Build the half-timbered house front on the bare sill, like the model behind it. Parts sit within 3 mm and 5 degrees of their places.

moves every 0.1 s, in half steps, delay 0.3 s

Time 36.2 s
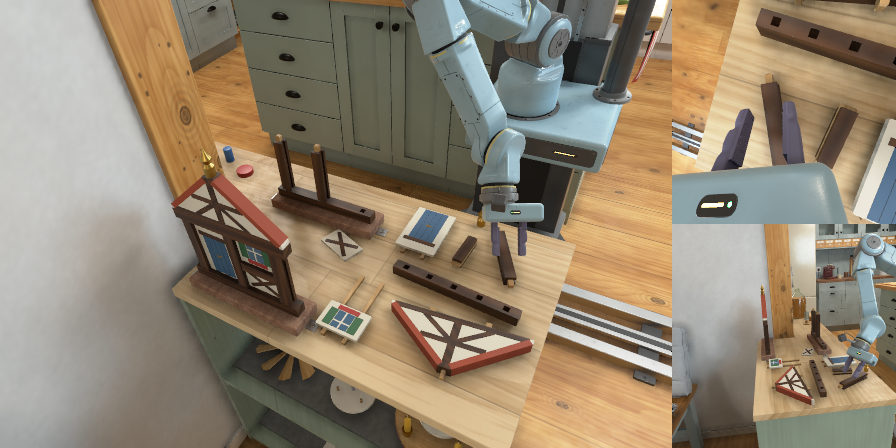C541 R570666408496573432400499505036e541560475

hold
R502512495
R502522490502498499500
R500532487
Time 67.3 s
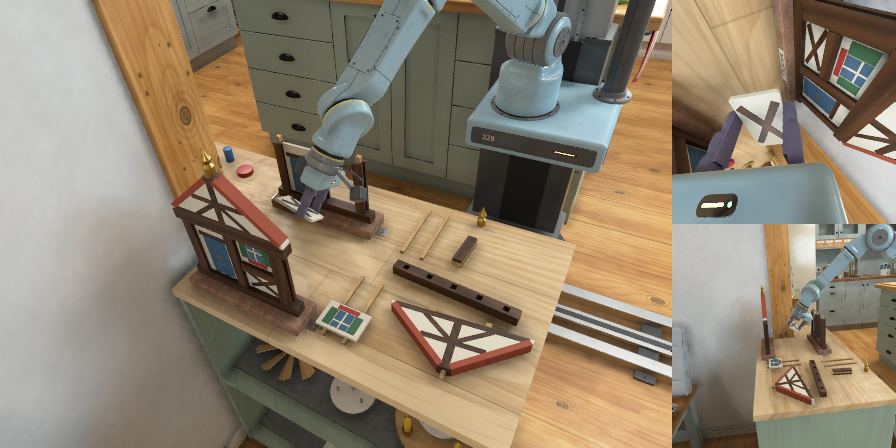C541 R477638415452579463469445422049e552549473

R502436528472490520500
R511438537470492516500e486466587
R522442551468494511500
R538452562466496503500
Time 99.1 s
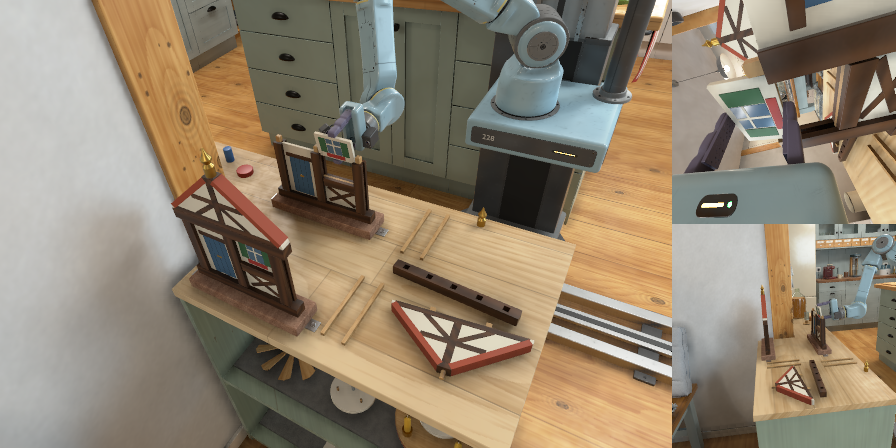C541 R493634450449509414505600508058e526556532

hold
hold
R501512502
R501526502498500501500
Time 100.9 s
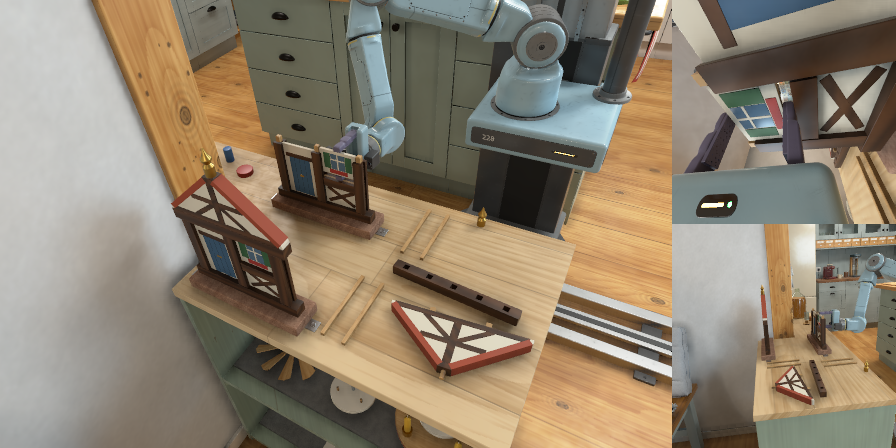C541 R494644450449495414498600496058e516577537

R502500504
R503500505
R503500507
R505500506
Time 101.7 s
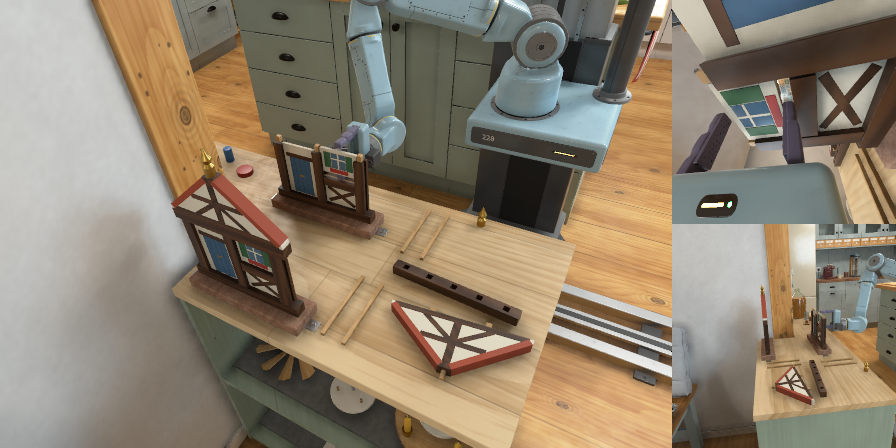C541 R494644452449495414498600496065e516577538

R528498531505496497500
R541498536514496491500
R552500526520490486500
R554504512523486483500
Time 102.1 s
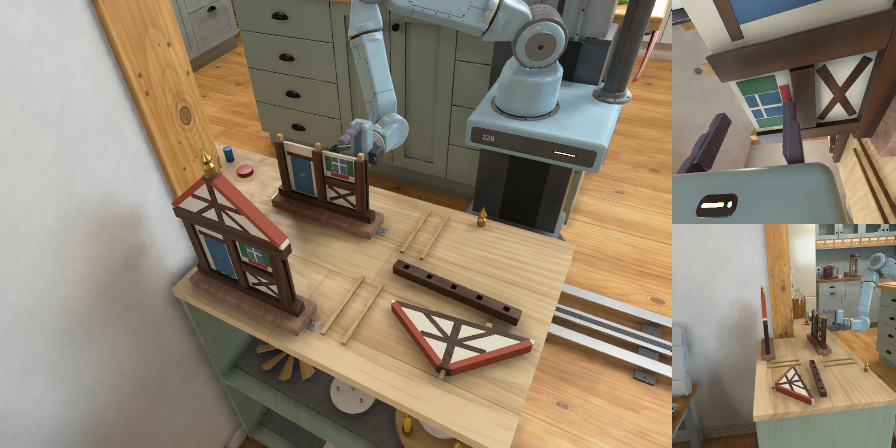C541 R497644455450495414498600496064e516576540

R554506501526484481500
R550506494528484480500
R547508487528484480500
R543508484528486480500
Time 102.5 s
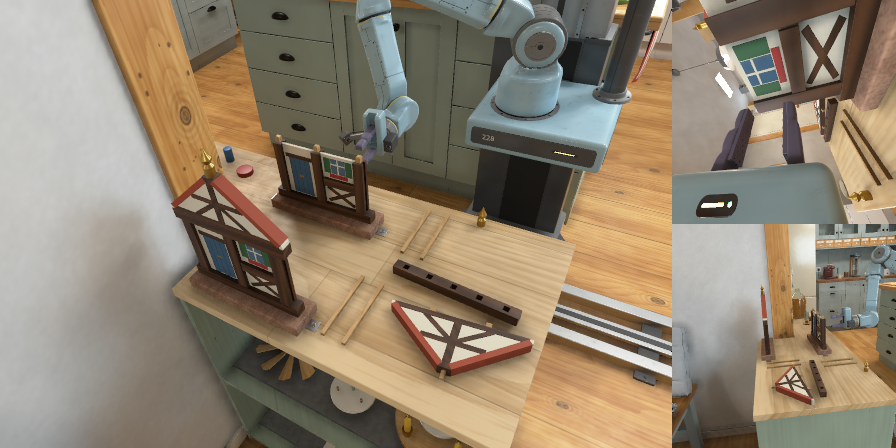C541 R507644461456511411507599509036e521565540

R541508483531488481500
R541510478531488481500
R540510477531490481500
R535510477532492483500
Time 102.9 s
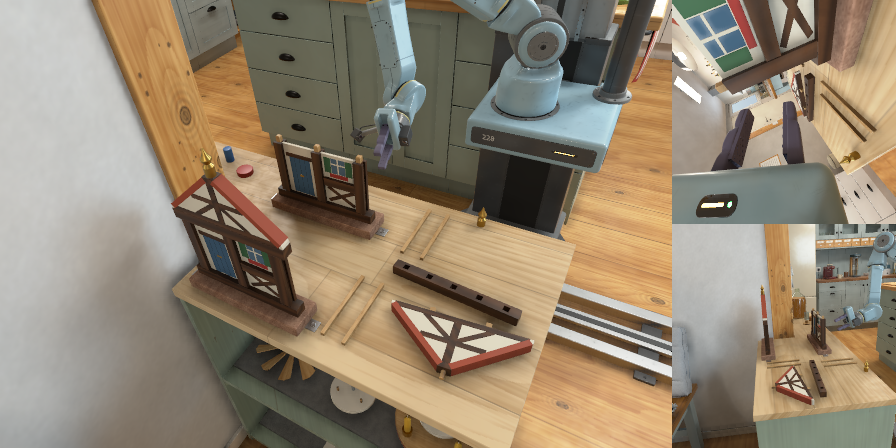C541 R518646459470536412519593531036e529551531

R536510474533492485500e537466456
R533512471533492486500e534472455
R532512469535494490500e536476450
R531512467536496492500e535480448
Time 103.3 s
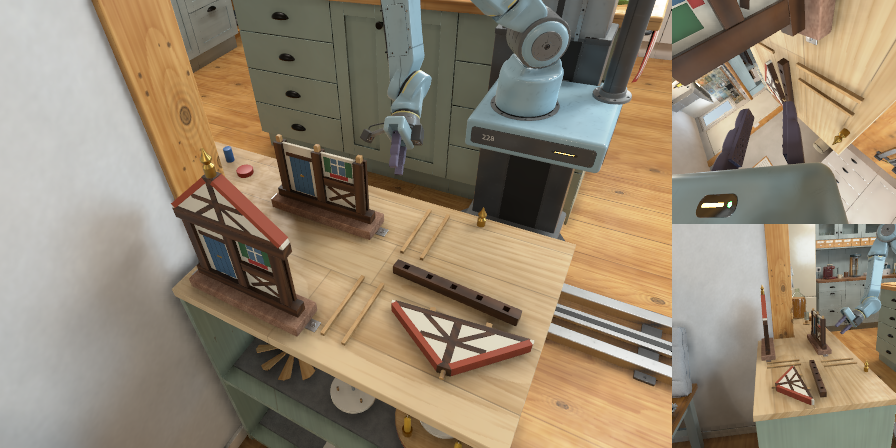C541 R526648454483559421528580553036e538541520

R528512465536498492500e535484443
R525512464537500494500e536488436
R523512460539502497500e541492427
R523512460538502502500e545496419
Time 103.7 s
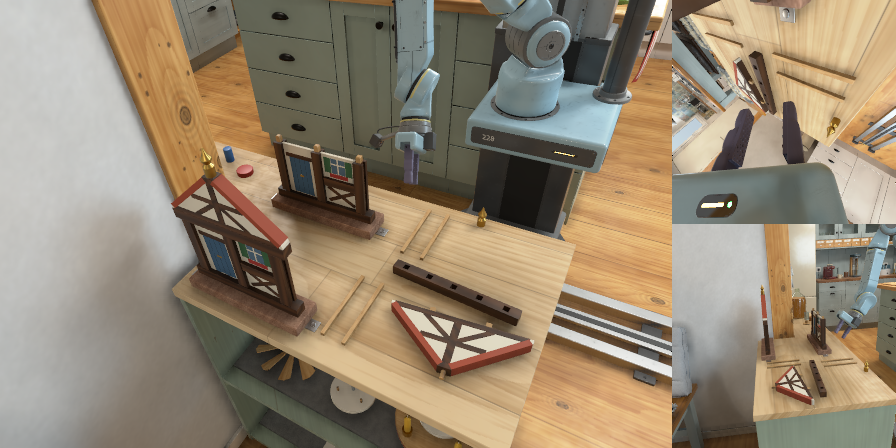C541 R533651447492578439531561573036e545536509

R520512457537504504500e554502412
R518512454537506507500e560508407
R519512451535506512500e565514405
R516512450534508515500e567520408
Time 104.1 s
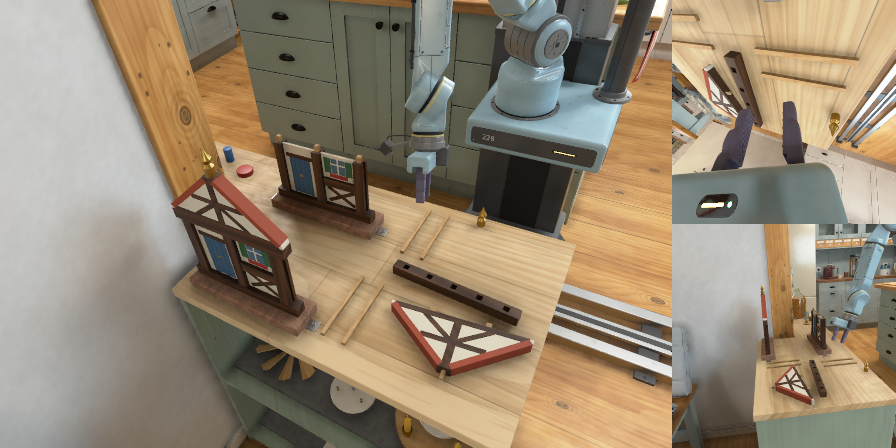C541 R539654439494593463533537587036e553534494

R514510447533510518500
R513510447529510519500
R514508445526512523500
R514510445525512526500
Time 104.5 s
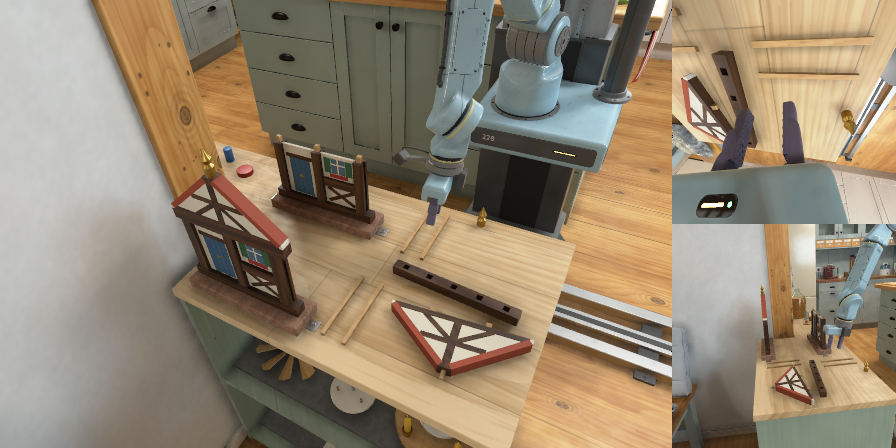C541 R543656428485598489536516592036e567537474

R515510442524512526500
R513510443522512527500
R515512442519514531500
R517514443517512532500
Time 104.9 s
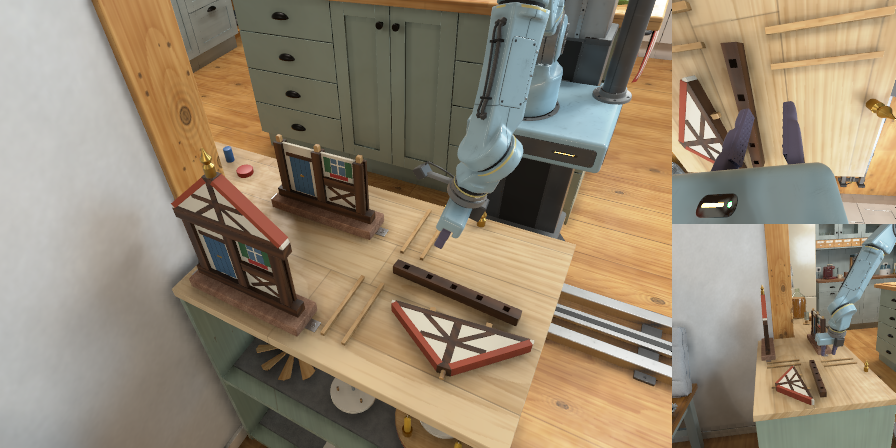C541 R546658416469595511542503591036e581546456

R515516448514510529500
R512518456512508525500
R509520472510506517500
R502520486509504509500
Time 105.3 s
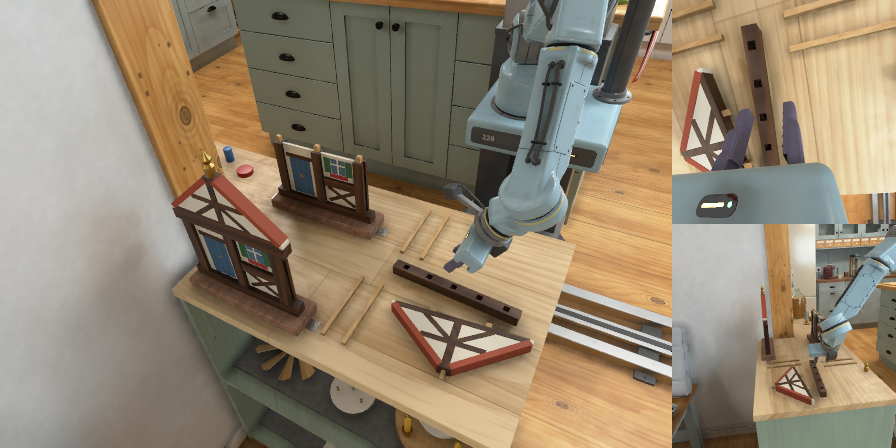C541 R549661404452583529551500586036e594560442

R499514494504502505500
R498508496
R500502500501500502500
hold
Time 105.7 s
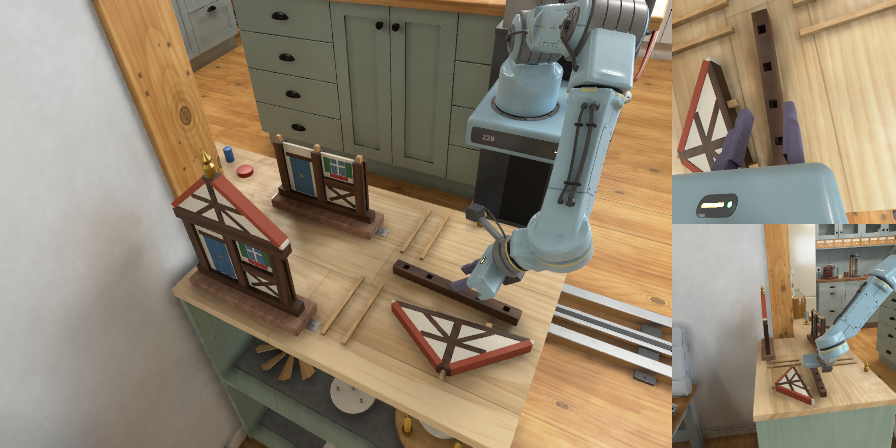C541 R551665397443573538555500583036e601573434

R500500500
hold
hold
hold
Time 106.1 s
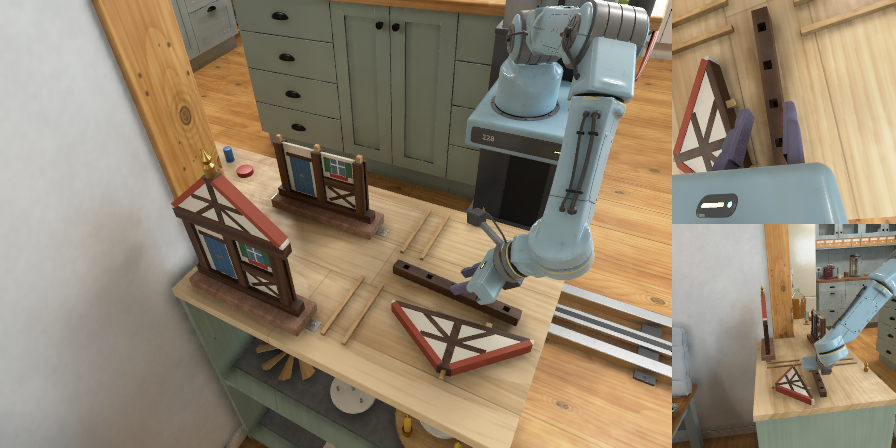C541 R551666397442572539556500583036e602575434

R495510503
R491522504499500498500
R487532506
R488536508
R490532507
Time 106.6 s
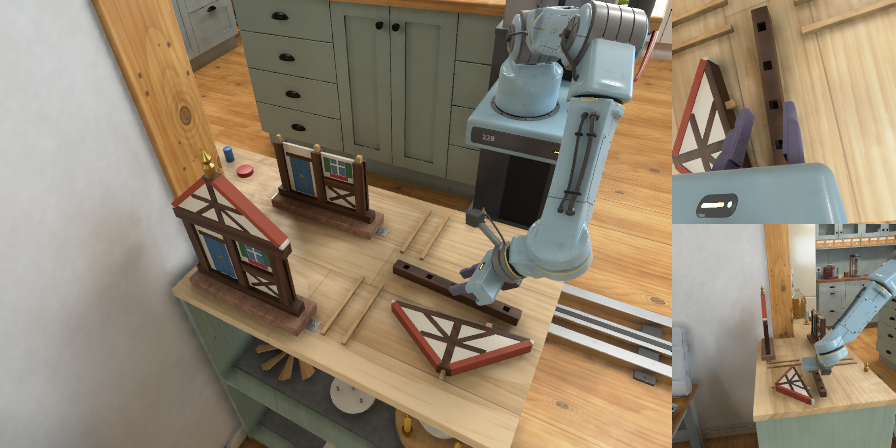C541 R550668397442572538556500583036e601575433

R493522503
R495510503
R498504501
hold
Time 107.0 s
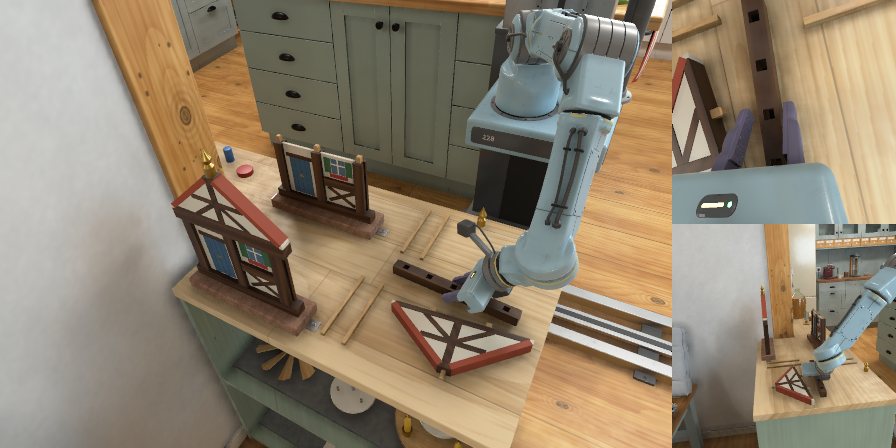C541 R548674398443572538556500583036e599580432

R500500500500500500464
hold
hold
hold
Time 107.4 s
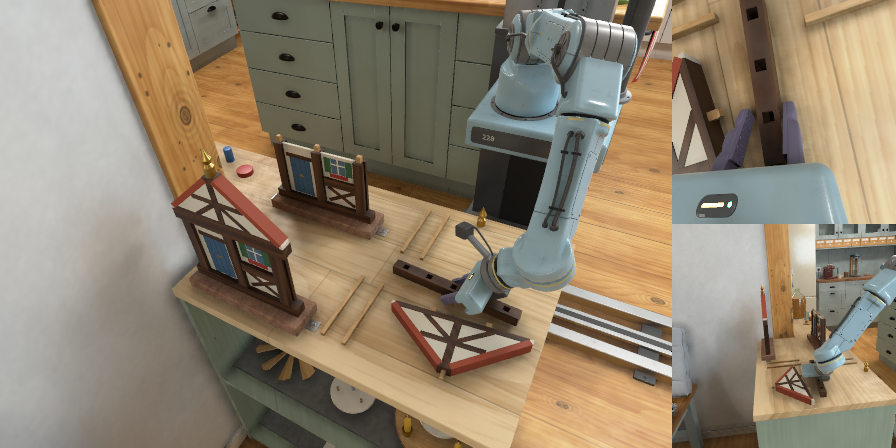C541 R547675398443572538556500583036e599581432

hold
hold
hold
hold
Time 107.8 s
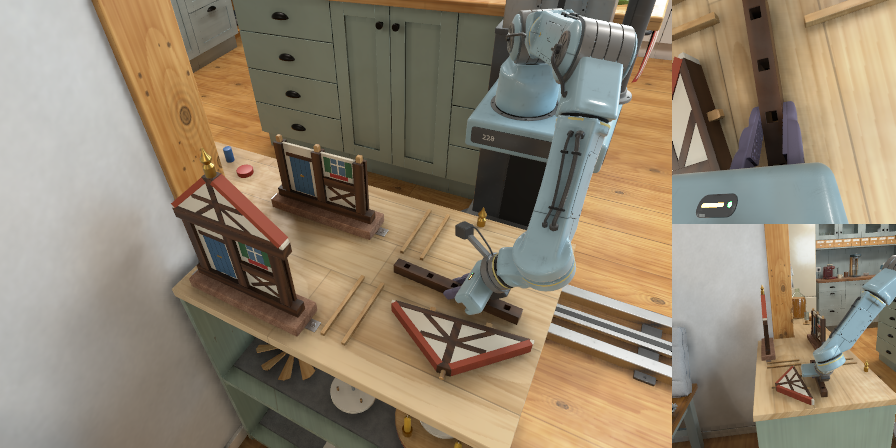C541 R547675398443573538556500583021e599581432

R499484503
R494468505
R476456520501498502500
R458450533502496504500
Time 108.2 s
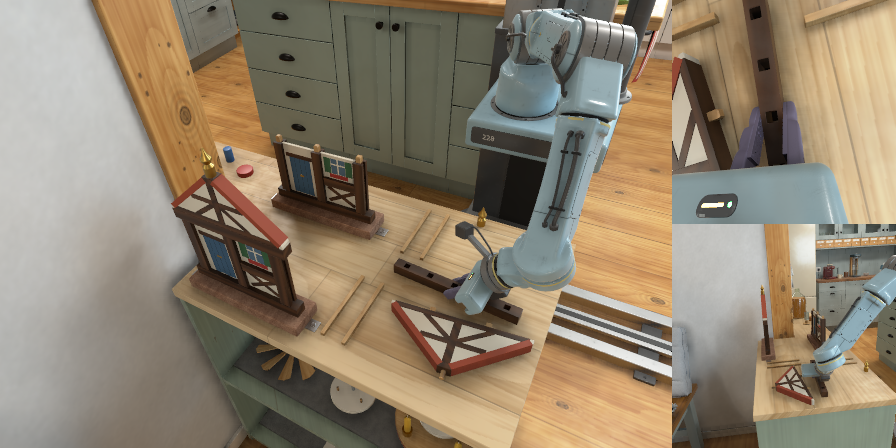C541 R547675399443573538556500583021e599581432

R445440546502496504500
R438432552500496504500
R435426553500496504500
R436424552
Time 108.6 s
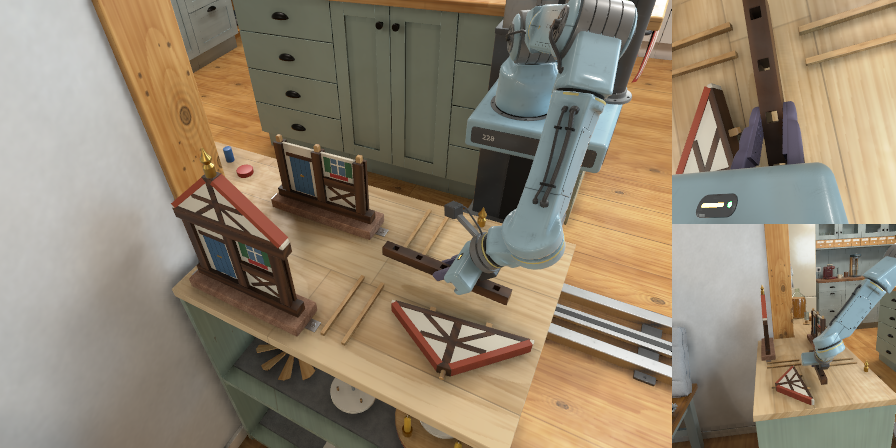C541 R541665404441571538554500584021e597573435

R437424550503498501500
R437424550503496501500
R438424552
R437424554502498499500
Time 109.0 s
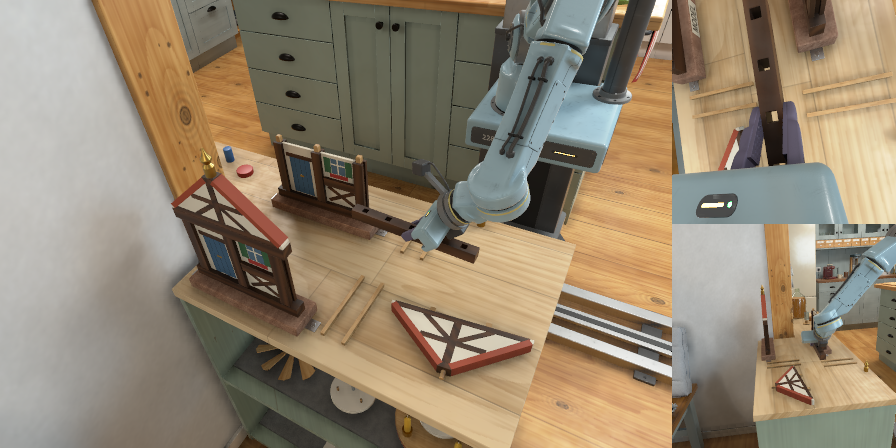C541 R527649415438570536552502585021e593558443

R438426556
R437432559501500497500
R434442567
R433456574500500496500
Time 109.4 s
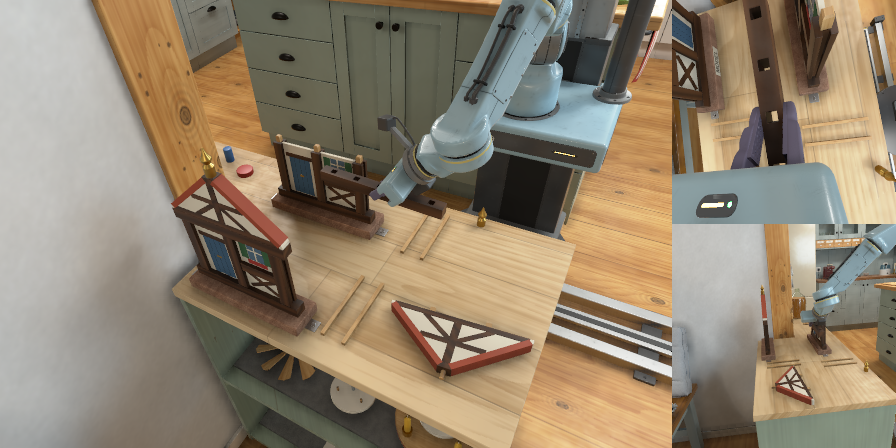C541 R513632427438570536550500587021e587546453

R433474578
R435492582498502496500
R440508579497502499500
R448516571
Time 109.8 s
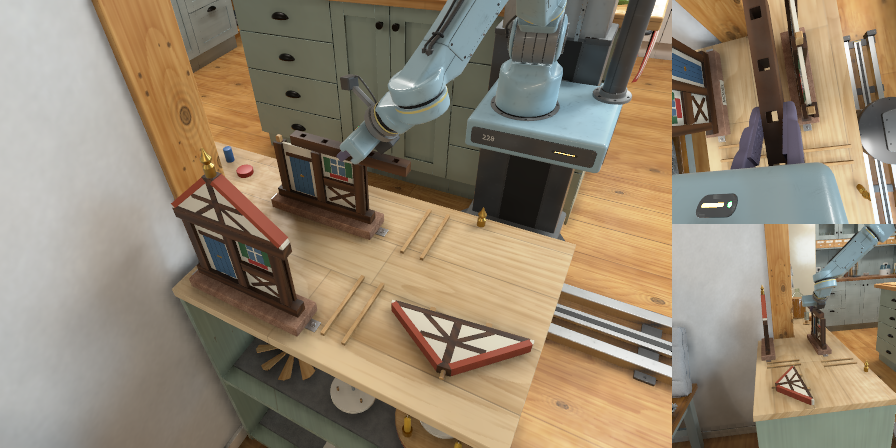C541 R498621442440571536550499587021e580537465

R464518550498498501500
R477514531
R490508516
R496506506
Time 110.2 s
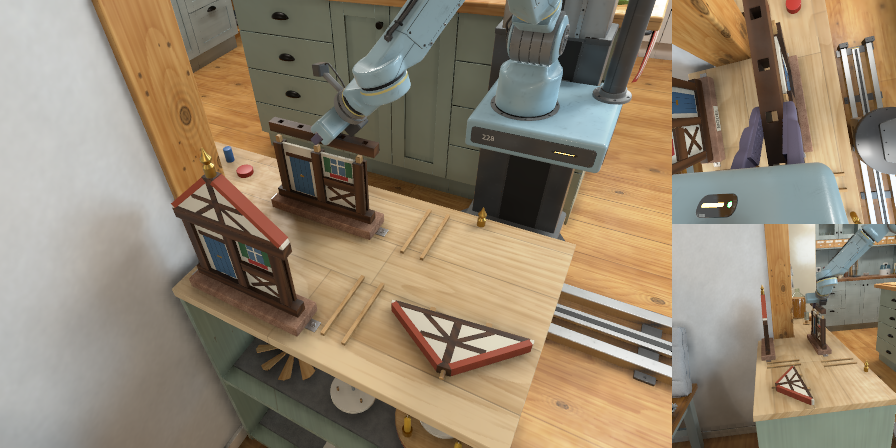C541 R486623458440572535551500586021e572536471

hold
hold
hold
R497502499
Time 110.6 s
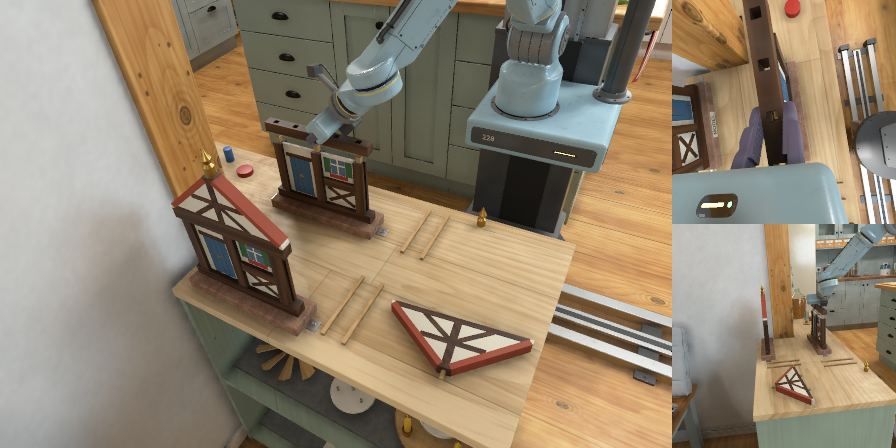C541 R484625461440572535550500587021e570536472

R497506499
R497510499
R500510500
R500512500
R500512500
R500512500
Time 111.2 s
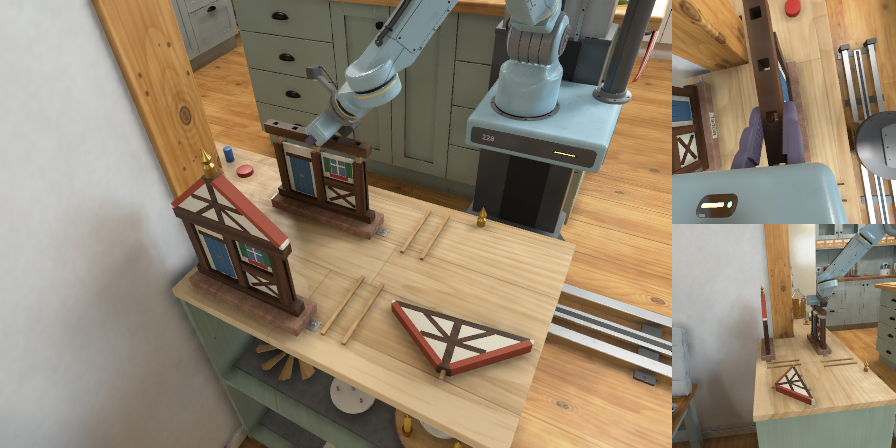C541 R483626461440572535550500587021e569537472

R500512500
R500514500
R500514500
hold
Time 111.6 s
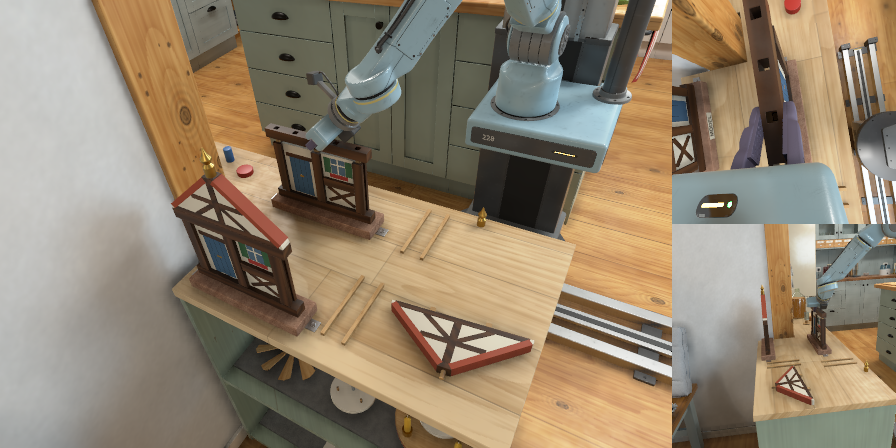C541 R483629461440572535550500587021e569538470

hold
R500502500500500500500
hold
R500502500500500500512
